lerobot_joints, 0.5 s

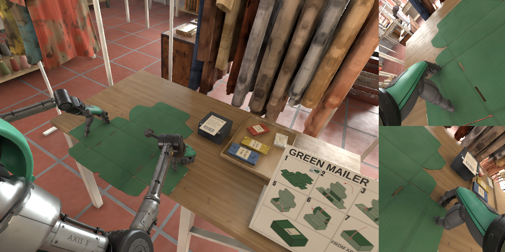R joints 17 33 -23 91 24 -65 24, 510 -268 18, -12 0 -99, 99 -4 -12, 33, tips 15 23 124, 23 71 126, 6 71 126, -10 40 66, -22 39 60. L joints 15 22 -29 98 9 -68 30, 491 151 18, -5 1 -100, -100 3 5, 96, tips 15 12 123, 21 -106 124, 4 -107 125, -13 -107 121, -27 -101 104. Torso joints 343. Base. Camera 26 -529 714, 68 32 -66, 49 -87 7
{"right_j1.pos": 17.4, "right_j2.pos": 33.2, "right_j3.pos": -22.8, "right_j4.pos": 90.9, "right_j5.pos": 24.0, "right_j6.pos": -65.0, "right_j7.pos": 24.0, "right_grip.pos": 35, "right_thumb_x.pos": 14.7, "right_thumb_y.pos": 22.9, "right_thumb_z.pos": 124.3, "right_index_x.pos": 23.4, "right_index_y.pos": 71.4, "right_index_z.pos": 125.9, "right_middle_x.pos": 6.1, "right_middle_y.pos": 71.1, "right_middle_z.pos": 125.6, "right_ring_x.pos": -9.9, "right_ring_y.pos": 40.3, "right_ring_z.pos": 66.1, "right_little_x.pos": -21.7, "right_little_y.pos": 39.2, "right_little_z.pos": 59.8, "left_j1.pos": 14.8, "left_j2.pos": 22.4, "left_j3.pos": -29.0, "left_j4.pos": 97.5, "left_j5.pos": 8.7, "left_j6.pos": -67.8, "left_j7.pos": 30.2, "left_grip.pos": 100, "left_thumb_x.pos": 15.0, "left_thumb_y.pos": 12.0, "left_thumb_z.pos": 123.1, "left_index_x.pos": 21.0, "left_index_y.pos": -106.1, "left_index_z.pos": 124.0, "left_middle_x.pos": 4.5, "left_middle_y.pos": -107.1, "left_middle_z.pos": 125.1, "left_ring_x.pos": -12.8, "left_ring_y.pos": -107.1, "left_ring_z.pos": 121.2, "left_little_x.pos": -27.5, "left_little_y.pos": -100.9, "left_little_z.pos": 104.1, "t1.pos": 342.6, "forward.pos": 0.0, "left.pos": 0.0, "turn_left.pos": 0.0}

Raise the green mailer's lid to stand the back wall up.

{"right_j1.pos": 10.2, "right_j2.pos": 37.0, "right_j3.pos": -20.5, "right_j4.pos": 102.6, "right_j5.pos": 24.1, "right_j6.pos": -62.8, "right_j7.pos": 24.7, "right_grip.pos": 25, "right_thumb_x.pos": 14.7, "right_thumb_y.pos": 27.9, "right_thumb_z.pos": 124.3, "right_index_x.pos": 23.3, "right_index_y.pos": 69.0, "right_index_z.pos": 125.1, "right_middle_x.pos": 6.1, "right_middle_y.pos": 65.2, "right_middle_z.pos": 124.7, "right_ring_x.pos": -9.9, "right_ring_y.pos": 40.3, "right_ring_z.pos": 65.3, "right_little_x.pos": -21.6, "right_little_y.pos": 39.1, "right_little_z.pos": 59.4, "left_j1.pos": 16.6, "left_j2.pos": 23.5, "left_j3.pos": -23.7, "left_j4.pos": 98.6, "left_j5.pos": 19.5, "left_j6.pos": -71.7, "left_j7.pos": 27.6, "left_grip.pos": 100, "left_thumb_x.pos": 15.0, "left_thumb_y.pos": 11.8, "left_thumb_z.pos": 122.5, "left_index_x.pos": 21.0, "left_index_y.pos": -105.9, "left_index_z.pos": 124.0, "left_middle_x.pos": 4.3, "left_middle_y.pos": -104.8, "left_middle_z.pos": 125.7, "left_ring_x.pos": -12.8, "left_ring_y.pos": -106.7, "left_ring_z.pos": 121.6, "left_little_x.pos": -28.1, "left_little_y.pos": -103.7, "left_little_z.pos": 102.7, "t1.pos": 342.6, "forward.pos": 0.0, "left.pos": 0.1, "turn_left.pos": 0.0}
